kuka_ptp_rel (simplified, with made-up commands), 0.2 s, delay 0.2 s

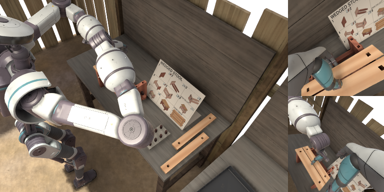R joints 119 64 -79 140 83 -78 54, 483 -143 480, 1 0 -100, 91 42 0, 119, tips 21 -14 152, 30 130 154, 6 130 154. L joints 108 32 -104 119 68 -78 92, 549 -12 213, -34 -1 -94, -94 -1 34, 55, tips 21 -20 153, 30 -96 155, 6 -95 154. Torso joints 530. Base. Camera 52 -949 1323, 37 48 -79, 79 -62 0

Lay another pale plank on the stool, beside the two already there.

R: PTP_REL {A1 -1.25, A2 2.08, A3 -0.65, A4 0.75, A5 -2.45, A6 -0.54, A7 1.91}
R: GRIP(98.2)
R: SET_thumb({thumb_x -0.1, thumb_y 7.6, thumb_z 0.1})
R: SET_index({index_x 0.0, index_y -6.4, index_z 0.5})
R: SET_middle({middle_x 0.0, middle_y -7.5, middle_z 1.0})
L: PTP_REL {A1 0.66, A2 0.00, A3 0.74, A4 -0.27, A5 1.14, A6 -0.52, A7 -0.64}
L: GRIP(54.6)
